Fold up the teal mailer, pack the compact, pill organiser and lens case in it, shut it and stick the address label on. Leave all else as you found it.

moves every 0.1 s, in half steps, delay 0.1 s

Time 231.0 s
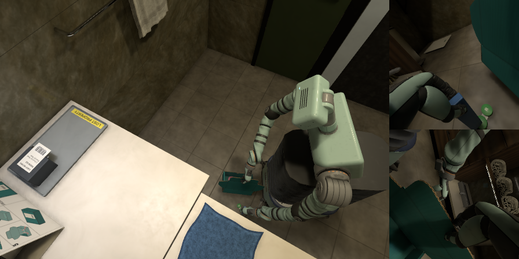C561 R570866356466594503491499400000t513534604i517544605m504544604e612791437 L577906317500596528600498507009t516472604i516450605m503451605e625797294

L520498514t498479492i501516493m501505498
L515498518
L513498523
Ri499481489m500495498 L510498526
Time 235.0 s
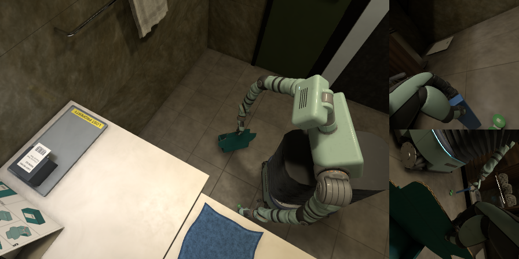C561 R571875448466594497515502401000t512534604i517543605m504544604e599762471 L569900314500596528600498507010t513473605i518451605m503450605e629797290

R504516454520500503500
R507510450523500504500 Lt501478491
R507504446523502504500
R507502446522502502500 L500496500
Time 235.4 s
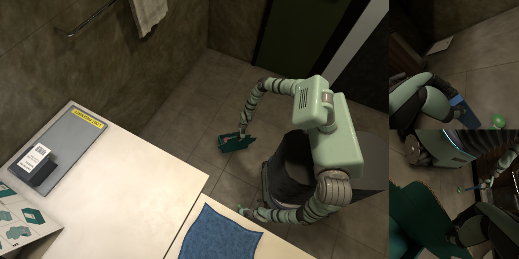C561 R572879438464593512515518403000t512534604i517543605m504544604e599764470 L569900314500596528600498507010t513473604i518451605m503450605e629797290

R507502446522500502500
R508506448522500502500
R506510448520500503500e512538470
R504512449520500503500
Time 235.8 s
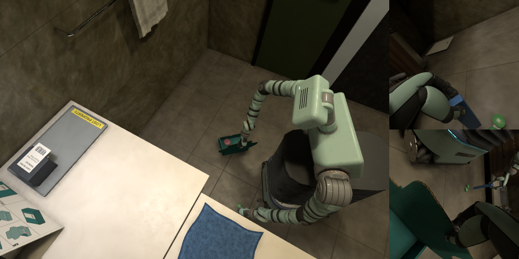C561 R573880427463589527514534407000t513534604i517543605m504544604e601769467 L569900314500596528600498507010t512473604i518451605m503450605e629797290

R505516451519500504500
R504522454516500503500
R503526456513500501500
R501528459511498502500
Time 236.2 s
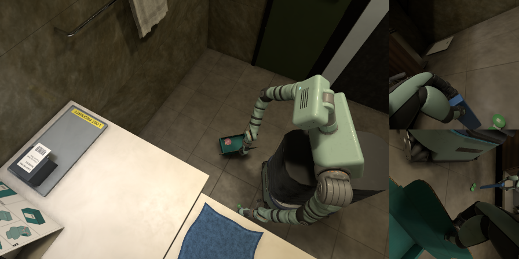C561 R575883415462584539513546412000t513534604i517543605m504544604e604777459 L569900314500596528600498507010t512473604i518451605m503450605e629797290

R502530461511498502500
R501534463511500502500
R504530460511500502500
R506530459510500503500
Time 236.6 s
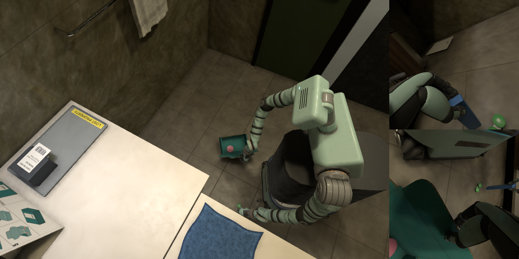C561 R575890406461580546513554417000t512534604i517543605m504544604e604784446 L569900314500596528600498507010t512473604i518451605m503450605e629797290

R506530459509500501500
R505532462509500501500
R505534464509500501500
R505536464509500501500
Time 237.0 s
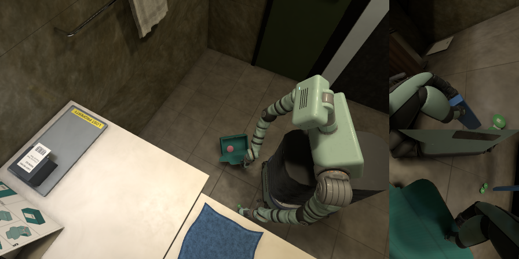C561 R576898397460576552512560421000t512534604i517544605m504545605e606790430 L569900314500596528600498507010t512473604i518451605m503450605e629797290

R503524475507500502500
R503506490
Rt505525487m500492496
hold
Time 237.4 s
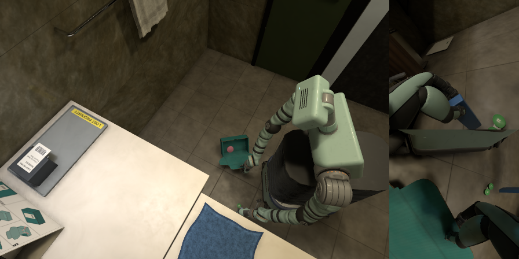C561 R577903392460573556512564424000t512535604i517544605m504546605e609792413 L569900314500596529600498507010t512473604i518451605m503450605e629797290

hold
hold
Rt503518492i499487494m500494497 L498504505497500499500
Rt501506498i500496498m500498499 L497512510497500497500
Rt500499500i501500500m500501500 L495514510494500496500
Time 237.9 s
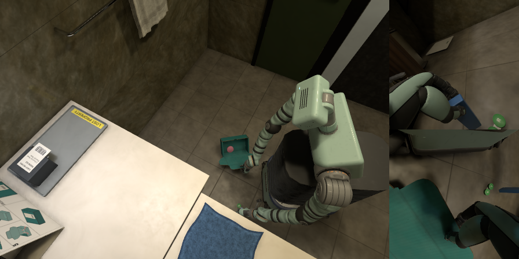C561 R577903392460573555512564424000t512535604i516544605m505545605e609792413 L569901315501596528600497507010t512473604i518451605m503450605e628797291

Rt501499500i502501500m500501500 L495514510494500496500
Rt501498500i501501500m500502500 L498514511494500496500
Rt501498500i500502500m500502500 L497514510494500496500
Rt500494500i500507500m500506500 L497514514496500495500
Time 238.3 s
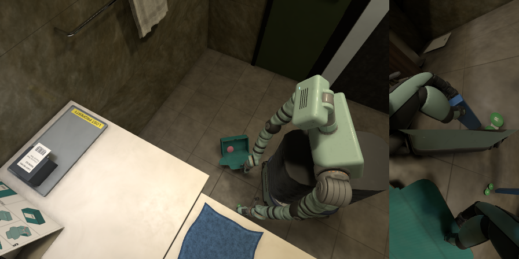C561 R577903392460573555512564424002t512532604i517546605m505547605e609792413 L568905317504597524600494507010t512473604i518451605m503450605e622797296

R501494497t500497500i500504500m500502500 L495510510496500495500
R503486484t500493500i500507500m499507500 L497504503
R504478471t500489500i501511500m499511500 L501498502498500501500
R505474473494500500500t500485500i501514500m499514500 L507496502
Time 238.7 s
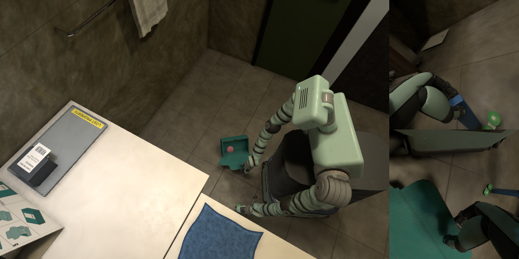C561 R577903390460573555512564424011t512528604i517552605m504552605e609792414 L567909319506597522599492507010t512473604i518451605m503450605e611795302

R503472484485502499500 L516496503
R500470496474504499500m500505500 L519496506
R500468504466504500500 L519496506
R499468509463504499500 L517496504
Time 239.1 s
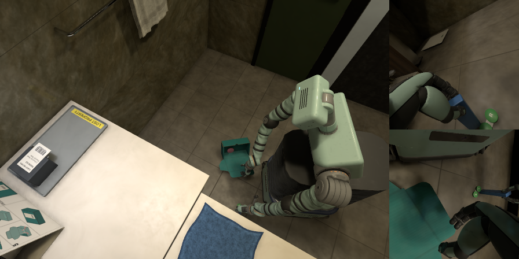C561 R577897386461579547511555417039t512514604i518565605m504565605e607791424 L570909319506598521599492507010t512473604i518451605m503450605e613796302

R499470509463504499500 L515494505
R500472511463506499500 L514494508
R500472511463506499500 L514496508
R499470509463504499500 L514496508
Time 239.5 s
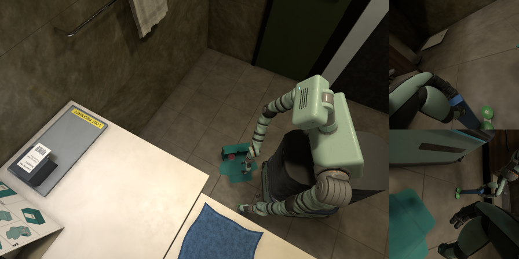C561 R577891387463589526508530405040t512513604i518566605m504566605e608788440 L573909321506598521599492507010t512473604i518451605m503450605e618797302

R499472509463504499500 L514496508
R499472509463504497500 L515496507
R500472511463504499500 L517494506
R500472511463504499500 L519494506t503479492m501508496
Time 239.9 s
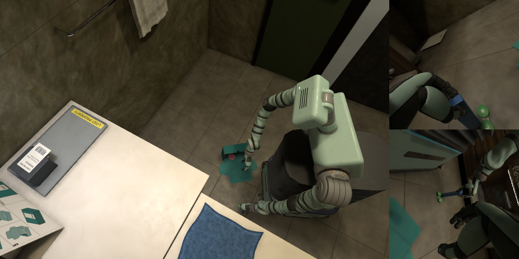C561 R577885388465594501504502400040t512513604i518566605m504566605e609785450 L576909322506598521599492507010t512473604i518451605m503450605e621797303

R499474509463504499500 L519496506
R500474506463504499500 L512496510
R501474508467504498500 L509496514
R500482506480502499500 L508496514
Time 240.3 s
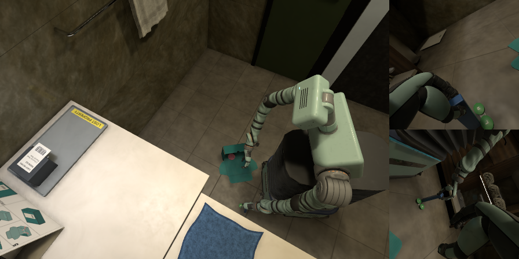C561 R577880389465591476501474403040t512513604i518566605m504566605e610783454 L580909324506598521599492507010t513473604i518451605m504450605e625797303

R500492500492502501500 L507496512
L502496499
R502498499500500500500 L498494488
L494494483
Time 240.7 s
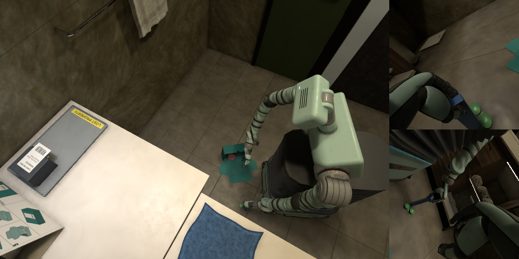C561 R576878390465588468499465406040t512513604i518566605m504566605e611783455 L581909326506598521599492507010t513473604i518451605m504450605e626797305

L494494483
L496496491
hold
hold
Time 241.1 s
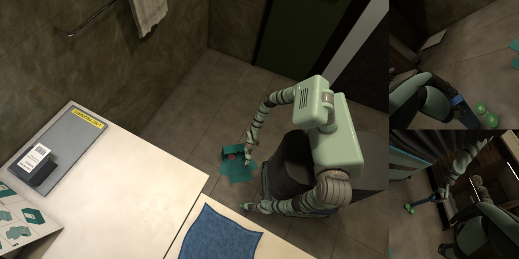C561 R577878390465588468499466406040t512513604i518566605m504566605e611783454 L580909323506598521599492507010t513473604i518451605m504450605e627797303

hold
R503492514500514494500 L495496508
R507486529500530489500 L489496517
R508484533500534489500 L488498519
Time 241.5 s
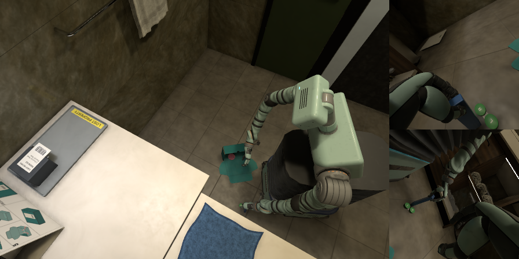C561 R577877392466589471491466407040t512513604i518566605m504566605e612783456 L579909324506598521599492507010t513473604i518451605m504450605e626797303

R508484533499534487500 L489498521
R508484533499536487500 L486496520
R509484535498536490500 L487496516
R508484533498534490500 L489496515
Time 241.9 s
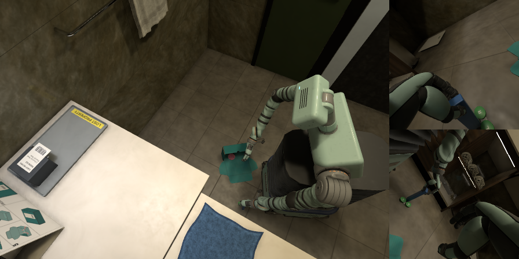C561 R579874400468593479463468413040t512513604i518566605m504566605e625782463 L576909329506598521599492507010t513473604i518451605m504450605e620797307

R508486533499534487500 L487494516
R508488533498534488500 L487494516
R510490532496536491500 L490494514
R512492532493536492500 L502494510
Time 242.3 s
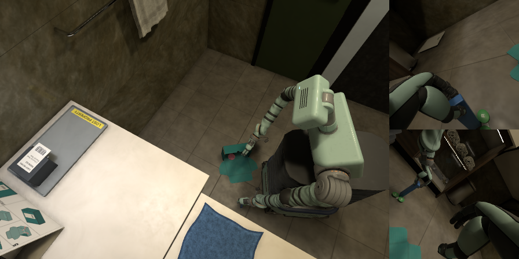C561 R581872408473595486439471426040t512513604i518566605m504566605e639782465 L573909332506598521599492507010t513473604i518451605m504450605e612795310

R514496531492534495500 L512496508
R513498529490534495500 L512496504
R516500530490534495500
R516500530490536495500
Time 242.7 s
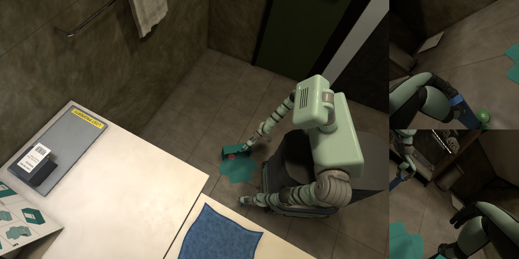C561 R584872415474596486420471448040t512513604i518566605m504566605e653783462 L575909334506598521599492507010t513473604i518451605m504450605e612795312

R513498529489536493500
R513498529489534493500
R516498530490534495500
R514498531492536495500
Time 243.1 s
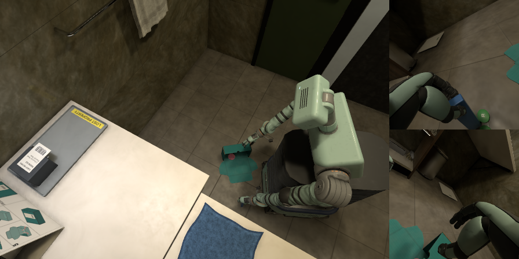C561 R587872422475596484408472474040t512513604i518566605m504566605e663783456 L575909334506598521599492507010t513473604i518451605m504450605e612795312

R513500529492534495500 Lt501479492
R513500529490534495500
R514498531489536493500
R516498530489536493500
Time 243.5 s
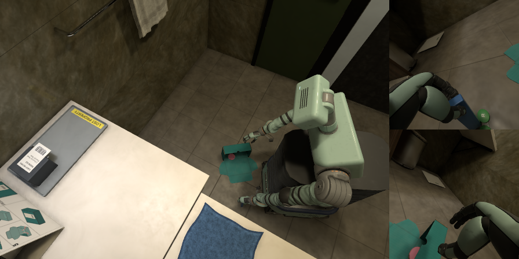C561 R590873429475595483403475502040t512513604i518566605m504566605e671784448 L575909334506598521599492507010t513473604i518451605m504450605e612795312

R516498530492534495500
R514498531492534495500
R513500527492532495500
R508498516494520496500
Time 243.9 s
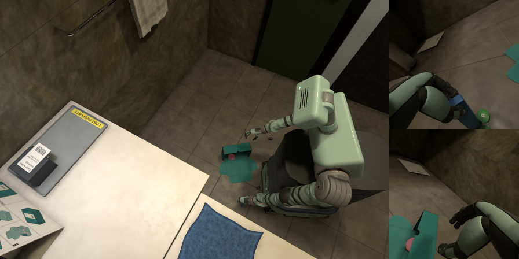C561 R593873436475595482406481529040t512513604i518566605m504566605e678785437 L575909334506598521599492507010t513473604i518451605m504450605e612795312

hold
R500498500
hold
B500499500
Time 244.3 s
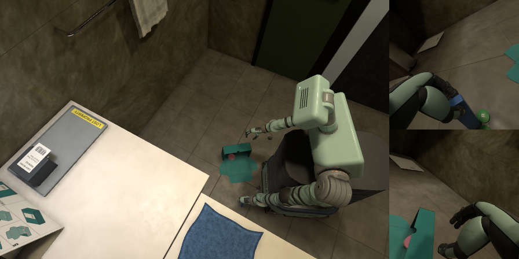C561 R594873437475595481408483535040t512513604i518566605m504566605e679785433 L575909334506598521599492507010t513473604i518451605m504450605e612795312

B499491500
B496476500
B494462500
B493453500
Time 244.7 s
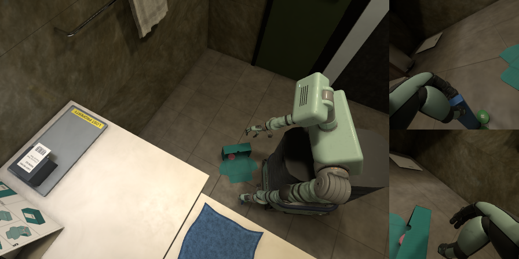C561 R595873444476595482408483534040t512513604i518566605m504566605e680785437 L576909340506597522599492507010t513473604i518451605m504450605e613795317

L500494500 B493450500
B494455500
B495466500
B497481500
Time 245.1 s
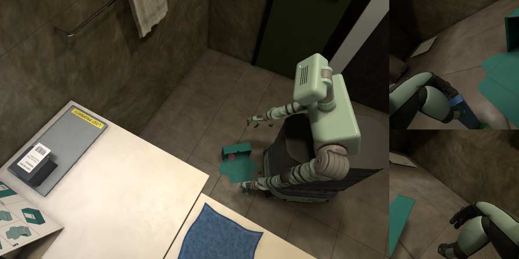C561 R600873464475595481408483534040t512513604i518566605m504566605e684785458 L581909361506598521599492507010t513473604i518451605m504450605e617795337

hold
hold
hold
hold
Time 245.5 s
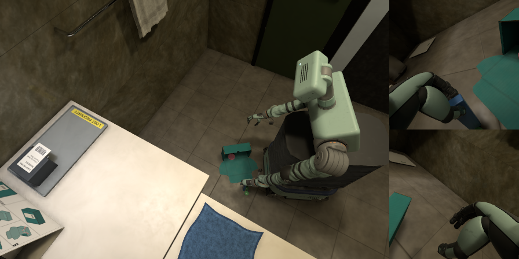C561 R601873467475595482408483534040t512513604i518566605m504566605e686785462 L582909363506598521599492507010t513473604i518451605m504450605e619795342

hold
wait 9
Le499502492
Le499502492
Le496500491
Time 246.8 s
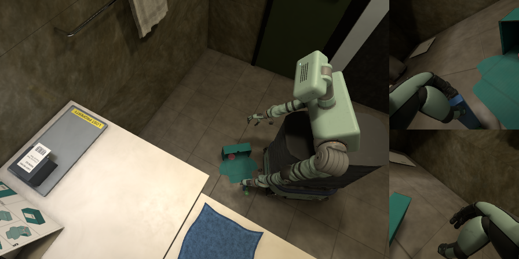C561 R601873467475595482408483534040t512513604i518566605m504566605e686785462 L582909363506598521599492507010t513473604i518451605m504450605e619795342

Le495500491
Le495500491
L506496498e490502468
L502482495e496506405
L495464491e477500367
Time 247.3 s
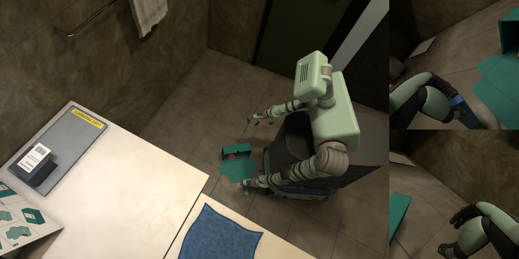C561 R601873467475595482408483534040t512513604i518566605m504566605e686785462 L580908363504598521600495507010t513473604i518451605m504450605e619795341

L563478487
L640506464
L667522439
L600508443495500482500
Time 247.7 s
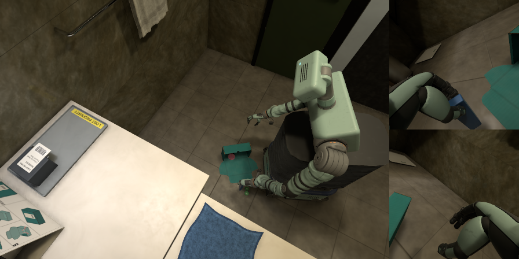C561 R601873467475595482408483534040t512513604i518566605m504566605e686785462 L583903359503598521600495507010t513473604i518451605m504450605e618795322

L548498458
L539498462
L525508476
L510518492
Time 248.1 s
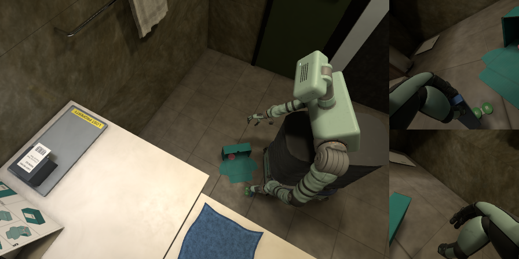C561 R601873467475595482408483534040t512513604i518566605m504566605e686785462 L594904350506598521599492508010t513473604i518451605m504450605e623794310

L500520500
L498518501
L500510500
L500502500
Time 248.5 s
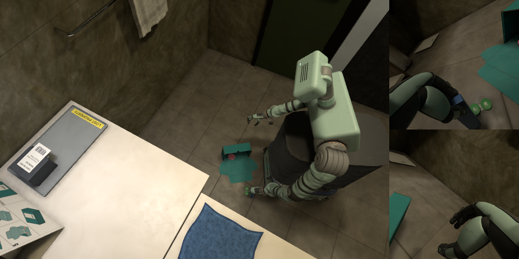C561 R601873467475595482408483534040t512513604i518566605m504566605e686785462 L594908349506598521599492507010t513473604i518451605m504450605e624795317

L490498502
L481496505
L477496507
L476496505
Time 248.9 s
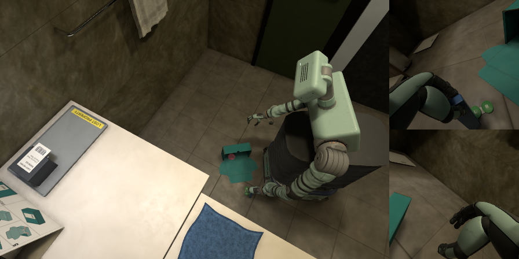C561 R601873467475595482408483534040t512513604i518566605m504566605e686785462 L591909350506598521599492507010t513473604i518451605m504450605e623796319

L476496505
L476496505
L474496505
L476496505t503479492i499513495m500509496
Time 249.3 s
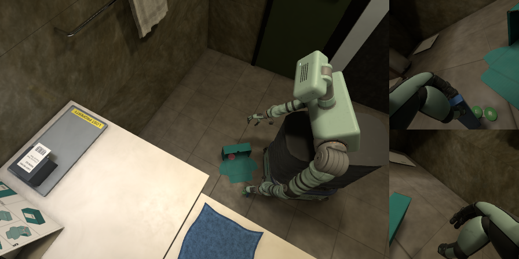C561 R601873467475595482408483534040t512513604i518566605m504566605e686785462 L586909351506598521599492507010t513473604i518451605m504450605e620795322

L476496505
L476496505
L485496510
L494496517
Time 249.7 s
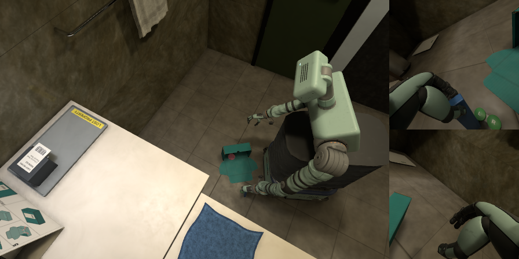C561 R601873467475595482408483534040t512513604i518566605m504566605e686785462 L581909352506598521599492507010t514473604i517451606m503451605e617795326

L497496520
L499496520
L499496520
L499496520
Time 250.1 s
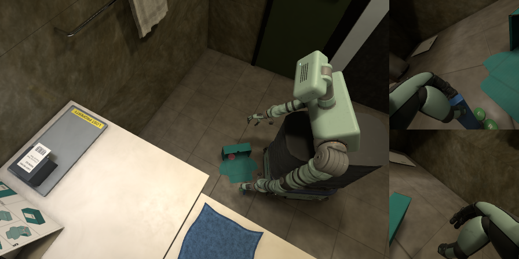C561 R601873467475595482408483534040t512513604i518566605m504566605e686785462 L580909357506598521599492507010t514473605i517451606m503451605e617795331

L502494516t500479492i500514494m501507496
L505494513
L507496502
L507496491
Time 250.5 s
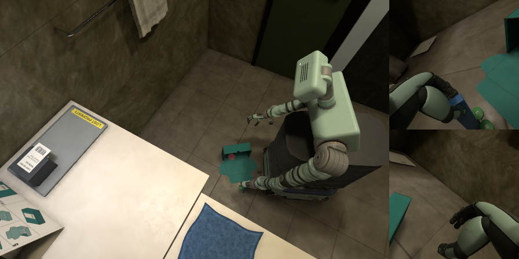C561 R601873467475595482408483534040t512513604i518566605m504566605e686785462 L580909360506598521599492507010t513473604i517451605m503451605e617795335

L508496486
L510496486
L514496492
L518494497
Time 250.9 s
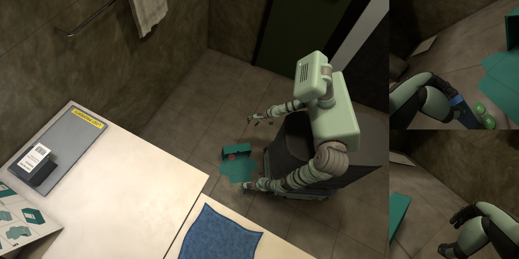C561 R601873467475595482408483534040t512513604i518566605m504566605e686785462 L582909357506598521599492507010t513473604i518451605m504450605e618796331

L520494501
L520496501
L513496501
hold
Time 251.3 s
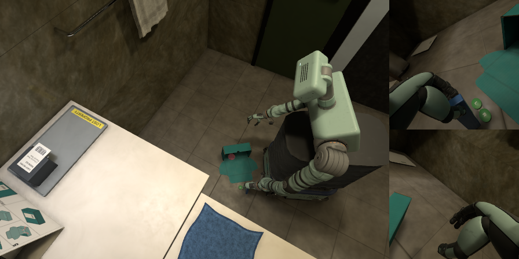C561 R601873467475595482408483534040t512513604i518566605m504566605e686785462 L586908358506598521599492507010t513473604i518451605m504450605e620796327

hold
hold
L501498497
L502498495 B500498500
L500496489 B501495500
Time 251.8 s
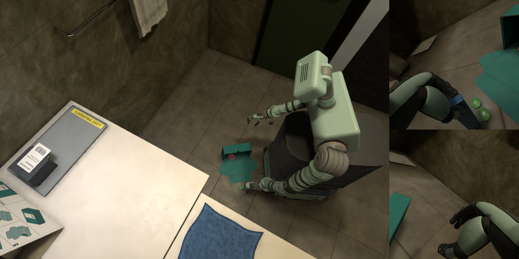C561 R601873467475595482408483534040t512513604i518566605m504566605e686785462 L587909357506598521599492507010t513473604i518451605m504450605e621796327

L501494485 B501492500
L501496480 B501490500
L502496476 B502488500
L503496473 B502486500
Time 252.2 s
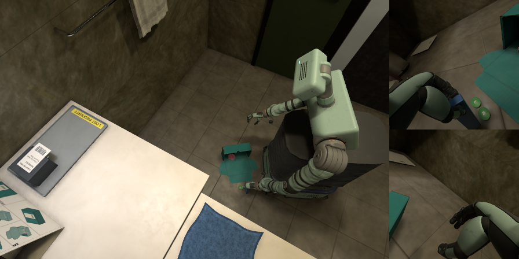C561 R601873470475595482408483534040t512513604i518566605m504566605e686785466 L587909357506598521599492507010t513473604i518451605m504450605e621796327

L502496471 B502486500
L500496472 B502486500
L500496472 B502486500
L501496474e492496486 B501487500
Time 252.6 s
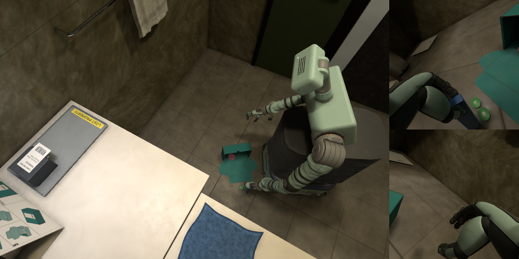C561 R600873476475595482408483534040t512513604i518566605m504566605e685785472 L587909358506598521599492507010t513473604i518451605m504450605e621795329

L502496478e492498490 B501489500
L501496480e497498493 B501491500
L501498487e499500496 B501493500
hold
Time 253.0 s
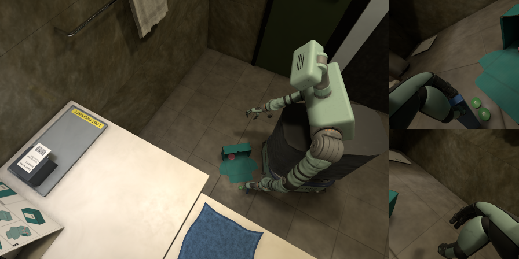C561 R600873481475595482408483534040t512513604i518566605m504566605e685785477 L587908358506598521599492507010t513473604i518451605m504450605e620795331

L499496498
L499496498
hold
hold
